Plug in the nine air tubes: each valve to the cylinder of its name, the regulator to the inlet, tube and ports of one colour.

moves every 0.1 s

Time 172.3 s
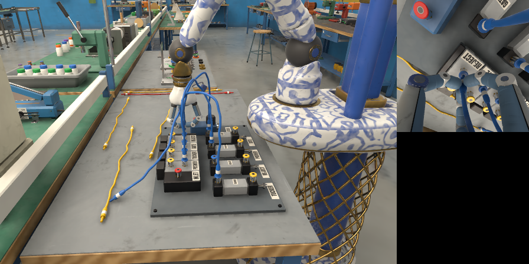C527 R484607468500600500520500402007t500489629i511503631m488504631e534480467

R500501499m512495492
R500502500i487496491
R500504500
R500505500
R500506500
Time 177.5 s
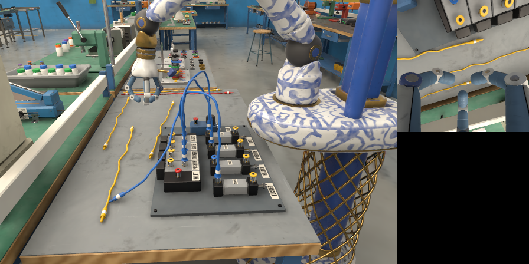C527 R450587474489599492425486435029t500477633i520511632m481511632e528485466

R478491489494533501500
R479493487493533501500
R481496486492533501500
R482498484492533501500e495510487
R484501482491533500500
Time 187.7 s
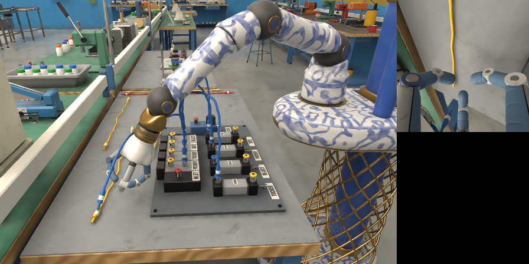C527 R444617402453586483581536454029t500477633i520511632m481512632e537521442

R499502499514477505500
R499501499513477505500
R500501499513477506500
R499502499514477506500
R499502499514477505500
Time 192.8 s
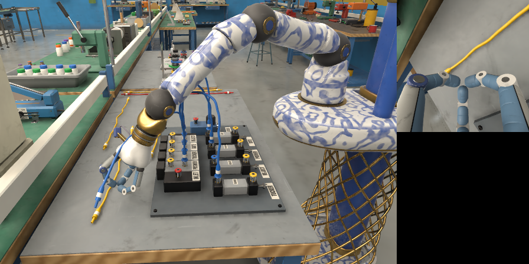C527 R442617401450586485582552524015t500483632i513508632m487507632e535523444

Rt500490500
Rt500496500i504502500
Ri501501500
hold
R500495500
R500486500
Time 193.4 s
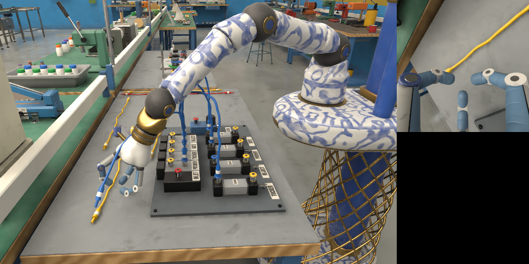C527 R442616401450586485582552524030t500477632i519512632m480511633e535523444

R506485502
R514491505
R519497506
R519499506
R513500505
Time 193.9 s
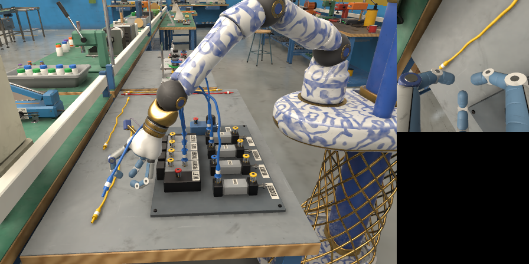C527 R449613403450585485582552525030t500477632i519512632m480511633e539514444

hold
hold
hold
hold
hold
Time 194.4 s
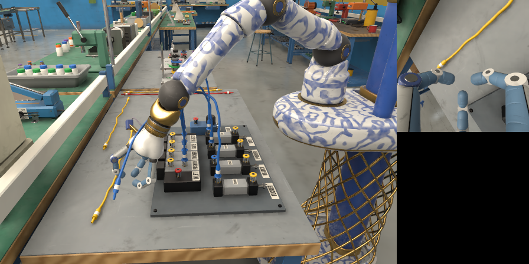C527 R450613404450586485582552525030t500477632i519512632m480511633e540513444

hold
hold
hold
hold
hold
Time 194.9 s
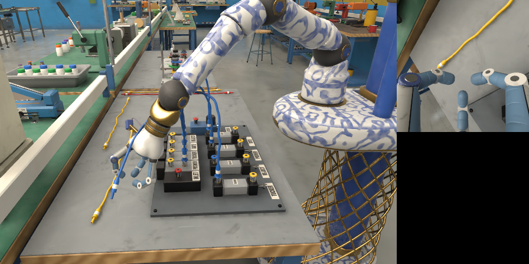C527 R450613403450586485582552525030t500477632i519512632m480511633e540513444

R502498491493512498500e506502489
R503496483487524496500
R503495478484530495500
R503496479483530494500
R503497479483530495500
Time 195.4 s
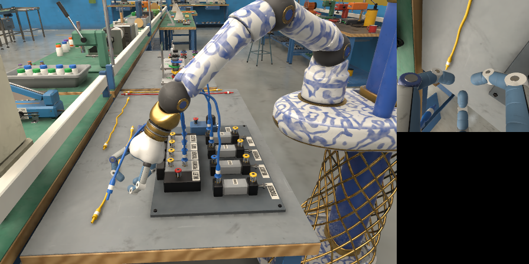C527 R451611395451586485586545475030t500477632i519512632m480511633e543515437

R503496479483530495500
R503496478483530495500
R502496478483530495500
R503496478483529495500
R503496479483529495500
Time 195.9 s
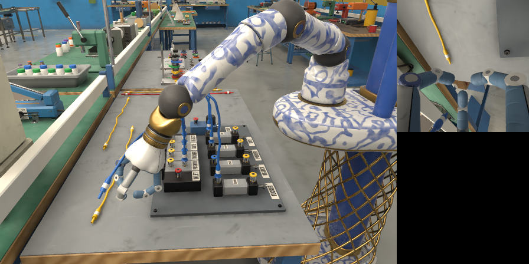C527 R453609383450586485560521423030t500477632i519512632m480511633e548521429

R503496479483530495500
R503496480483530495500
R502497487483530494500
R500498496483530495500
R499500501483530495500
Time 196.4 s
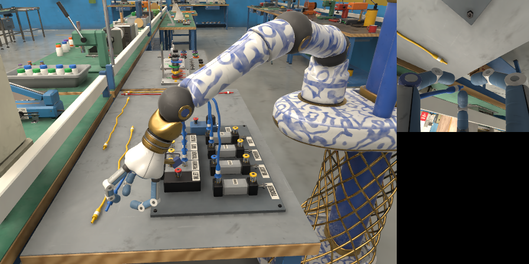C527 R453608376450586485512490401030t500477632i519512632m480511633e551526424

R500500501483530495500e505504494
R500500500483529495500
R500500500484527495500
R500500501490518497500
hold
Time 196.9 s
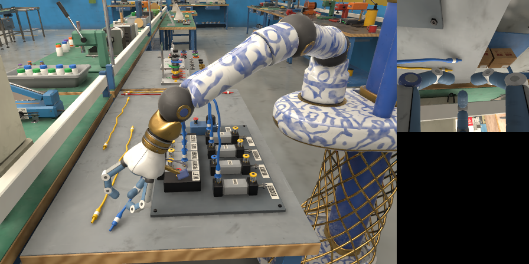C527 R453608376450586485469467411030t500477632i519512632m480511633e552528422

hold
hold
hold
R500499500
hold
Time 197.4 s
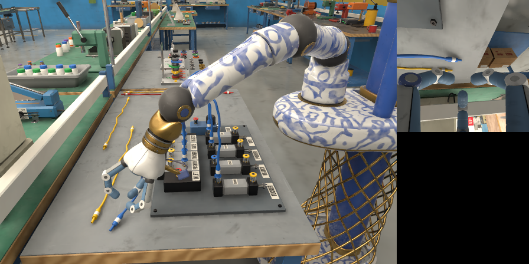C527 R453608376450586486469467411030t500477632i519512632m480511633e553528422

hold
R500499501499501499500
R498495502493510496500
R496490504487520493500
R496490505482529490500
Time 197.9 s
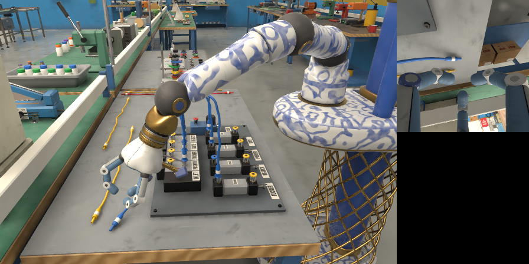C527 R453605377453587484451459423030t500477632i519512632m480511633e551527423

R497491505479535488500
R498493504479538486500
R498494504479538486500
R497495505479538486500
R497495504479538486500
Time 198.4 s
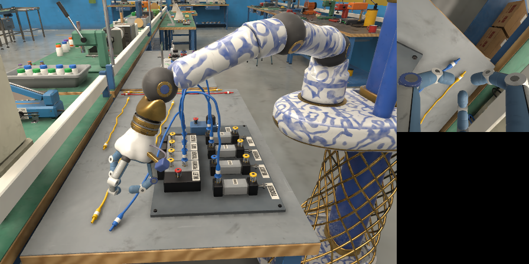C527 R452602379462590478409459491030t500477632i519512632m480511633e548527426

R497496505480539485500
R498497505480539485500e496501504
R498499506481539485500
R498500507481538485500
R498501507481538484500
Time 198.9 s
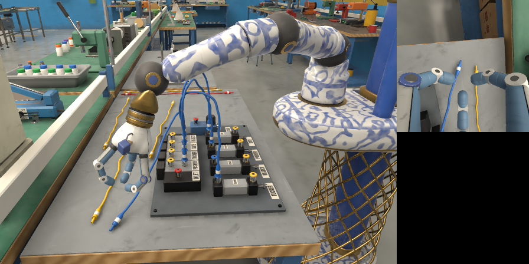C527 R451602382468590470422493562030t500477632i519512632m480511633e545527429

R499502506482538483500
R500503505483538483500
R499504506483539483500
R500504506482539482500
R500505505482538481500
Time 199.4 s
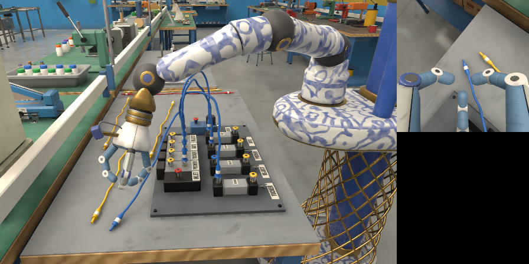C527 R451604385473588461484536592030t500477632i519512632m480511633e543526432

R499506505483537481500e499501503
R499508506484537482500e499502500
R500513507487529485500
R500518507491520489500
R500520505495510494500
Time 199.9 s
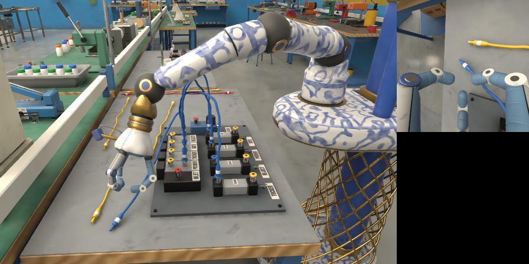C527 R450610388474585454541553575030t500477632i519512632m480511633e541528433

R501517501
R500510500
hold
hold
hold
R494508490500498500500
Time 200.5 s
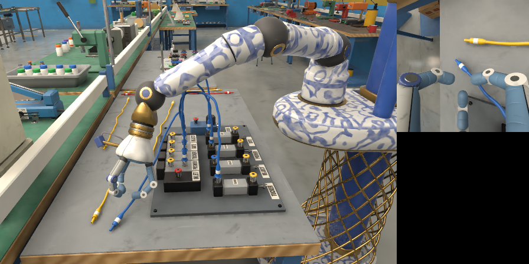C527 R450614387474585454541553574030t500477632i519512632m480511633e540530434

R489517481500497500500
R489523481
R493522486
R497519492
R499516497
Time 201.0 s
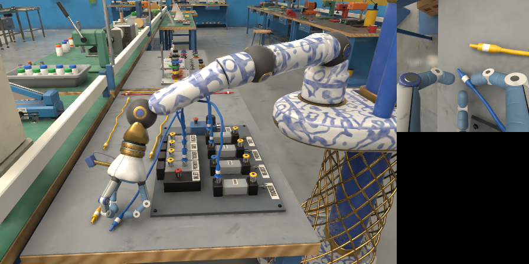C527 R446624380476585453540553575030t500477632i519512632m480511633e535549438

R500511499
R500507500
hold
R500501500500499500500
R500501500i501500501
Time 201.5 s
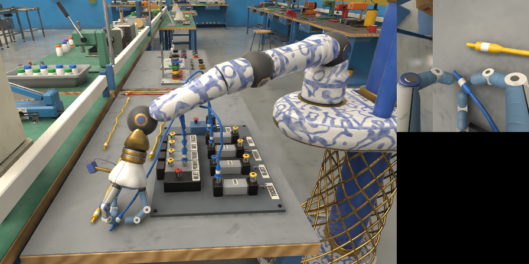C527 R446627380476585453539553575029t500477632i519511632m480511632e534552439

Rt500506500i497498501m504498500
hold
Ri496498500m504499500
Rt500503500i496498500m504498500
Rt500503500i496498500m504498500
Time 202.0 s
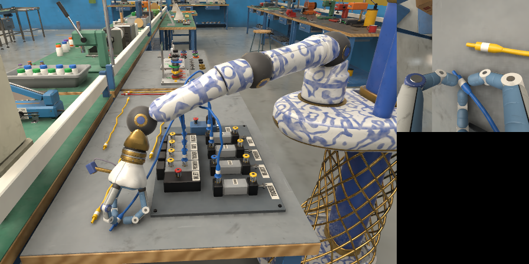C527 R446627380476585453539553576019t500483632i515508632m484509632e534552439

Rt500503500i496498500m504498500
Rt500501500i496498500m504498500
Rt500499500i500501500m504498500
Rt500501499i498499499m502499499
Rt500504498i495498497m504498497
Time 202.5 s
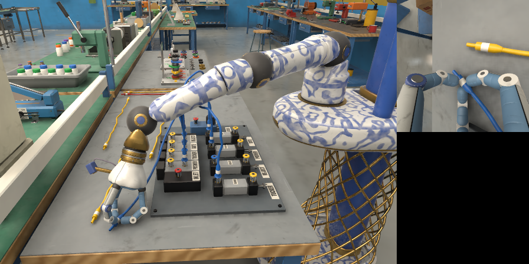C527 R446627380476585453539553575013t500484632i513507633m488506633e534552439

R500497500t500505497i493497495m505498495
R500493500t500505498i492496495m506497496
R500490500i492496495m507497496
R500488500
R500485500m508499496
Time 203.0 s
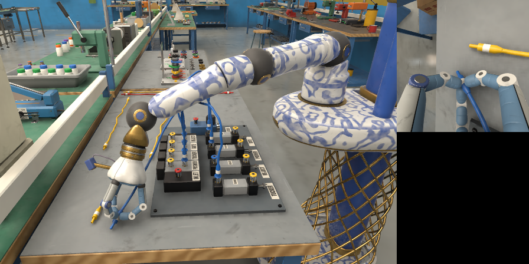C527 R446624380476585453539553575008t500489630i512505632m489504631e534549438

R500481500
R501485500i492498496
R500491500
Rm508500496
Ri492499495
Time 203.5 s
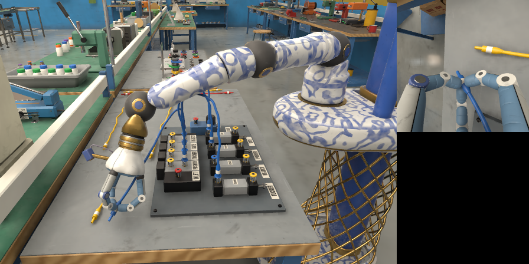C527 R446618380476585453539553575007t500489630i512505632m489504631e535545437

hold
Ri491499495
Rm509499495
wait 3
Rt500500501
hold
Rm509500495
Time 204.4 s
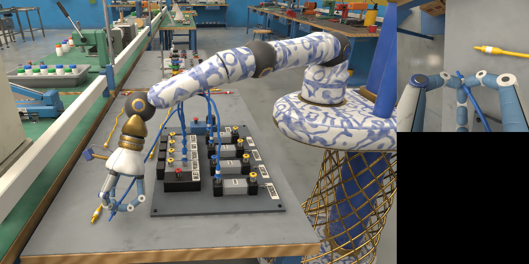C527 R446618380476585453539553576008t500489631i511505632m489505632e535545437

hold
Rt500500499
Ri491499495
hold
Ri491500495
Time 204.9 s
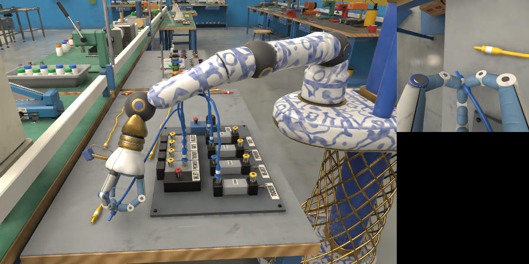C527 R446618380476585453539553576008t500489631i511505632m489505632e535545437

Rt500502499i493497496m507498496
hold
hold
Ri492498495
hold
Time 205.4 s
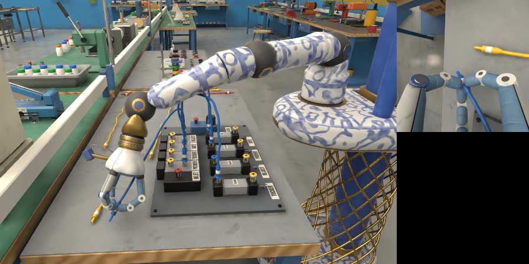C527 R446618380476585453539553576007t500490630i512505632m489504632e535545437

hold
hold
hold
hold
R501490500t500502499i491497494m509498494
R501479501t500504497i487495491m512496491
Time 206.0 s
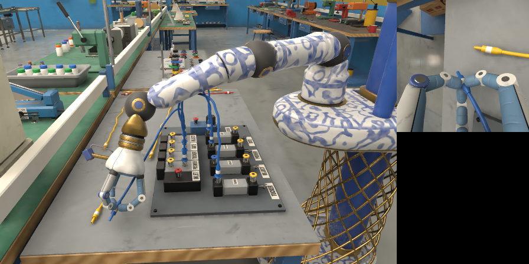C527 R446617380476585453539553575007t500490630i512505632m489504632e535543437

R503469506501500501500t500505497m513496491
R505464513502499501500e512464492
R510459523505497501500
R513457533508495501500
R517455540510493502500
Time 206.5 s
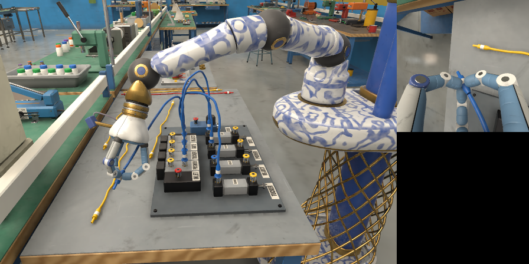C527 R450598389476587457535549580007t500490630i511505632m489505632e542523434

R519456544511492502500
R520456546513491503500
R520457547514490503500
R519457546515489503500t500504497m513496490e524466505
R519457546515487503500e524469506
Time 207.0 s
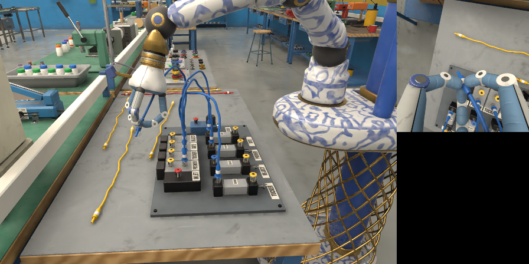C527 R460576412476593472518532593007t500490630i511505632m489505632e555500436

R520456547516486503500e525470508
R520456547516485504500e526471511
R522457546516484504500i486496490e527471512
R526459543516484503500m514496490
R536463536517483501500i486496491
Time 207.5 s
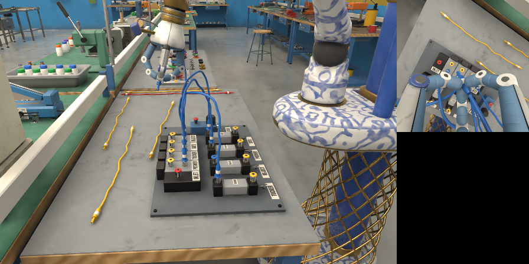C527 R472554436474596491490507599007t500490630i511505632m489505631e570484442

R546470526517482498500
R551480513518482491500t500504498
R553489502520482483500
R556495494521481480500
R558499490520479480500
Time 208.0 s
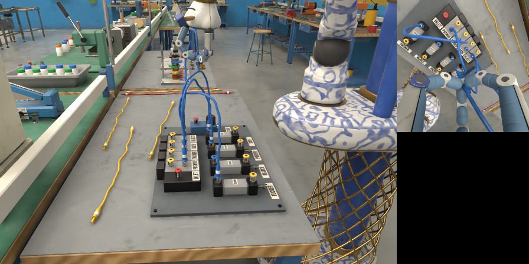C527 R499546442491599515457483589007t500490630i511505632m489505632e585475446

R560505489519478480500i486496490e519503488
R558514489518478482500
R548532490514478487500
R537547493508478493500m514497490
R522558497502479501500
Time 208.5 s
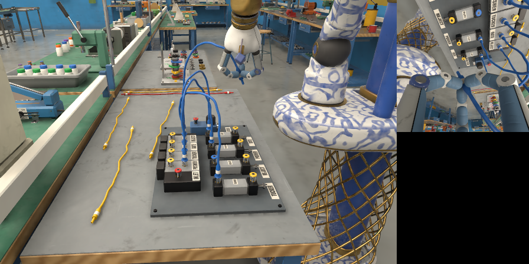C527 R526558438504592539422478559007t500490630i511505632m489505632e596476442

R510562499497480507500
R503563500492482513500
R499560500489484518500e516501497
R495550499487487523500e519505492
R490538496487489524500
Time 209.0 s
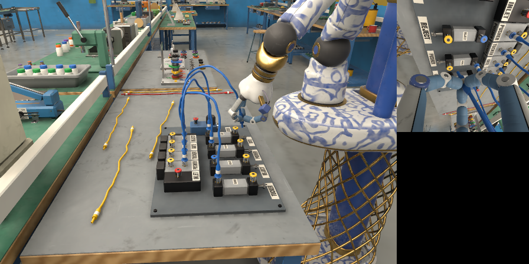C527 R527589437470592525415462537007t500490630i511505632m489505632e603477439

R479526491491491516500m515497490
R468518487498492506500
R464513486501494501500
R469508487501496500500t500503498
R476506490
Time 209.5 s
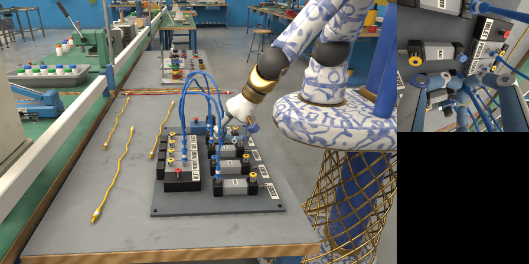C527 R512599431456588516417453529007t500490630i511505632m489505632e595484431

R482506493
R489504496m515497489
Ri485497490
hold
R500500500500499500500
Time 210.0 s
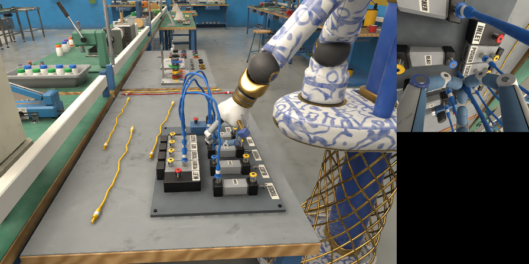C527 R507601429455588516417453528007t500490630i511505632m489505632e590486429

R500500500
hold
hold
R502505498499500499500
R503511497498500498500t500503499
R502511498
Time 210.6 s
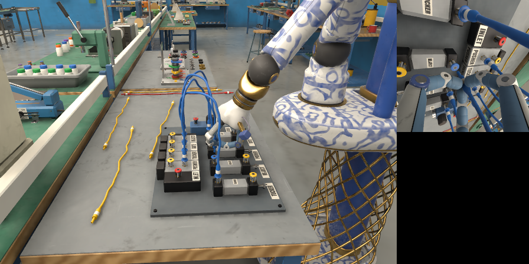C527 R508603428456589514416454528007t500490630i511505632m489505632e589487429

R501508500
R499506503
R498505504
R498504503
R500503501i485496489
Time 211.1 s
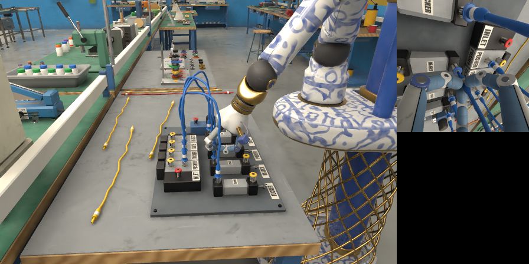C527 R507606429457589514415455528007t500491630i511506632m489505632e587488428

R501502500
R500502500t500502499
Ri485497490
Rm515497489
hold
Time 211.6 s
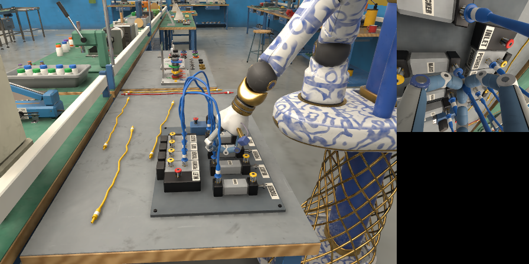C527 R508607429457589514415455528007t500490630i511506632m489505632e586489428

R500500500500500498500t500501499i486497491m514498490
R500501500498500491500t500501500i488497492m513498491
R499502500495500484500t500499501i489498493m512499492
R498502500494501480500
R499501499493500479500t500501498i492496495m508497495
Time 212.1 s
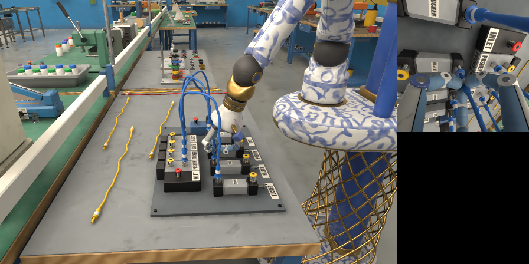C527 R507607429474596509409472531007t500490631i511506631m489505631e575485437

R500501499493500478500
R500501499493500479500t500501499
R500501499495500486500m508497496
Ri492497496
hold
